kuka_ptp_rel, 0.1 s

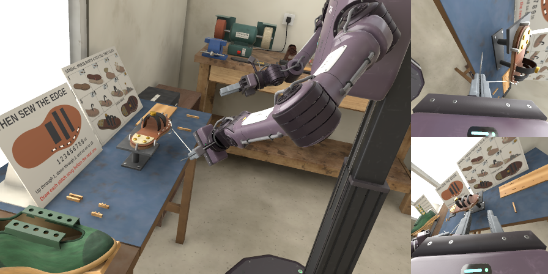R joints -22 79 -42 131 34 -15 -100, 410 -203 219, 85 36 -39, 11 -85 -52, 36. L joints 43 60 -95 114 0 -30 -19, 436 113 99, 56 -40 -73, 64 -35 69, 1. Torso joints 861. Base. Camera 269 1064 646, 13 -89 -44, -97 -21 14

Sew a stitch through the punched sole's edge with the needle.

R: PTP_REL {A1 -0.75, A2 4.31, A3 0.01, A4 2.03, A5 1.85, A6 -1.63, A7 -1.31}
R: GRIP(40.4)
L: PTP_REL {A1 0.17, A2 2.27, A3 -3.12, A4 -0.38, A5 5.23, A6 4.06, A7 -5.01}
L: GRIP(0.0)
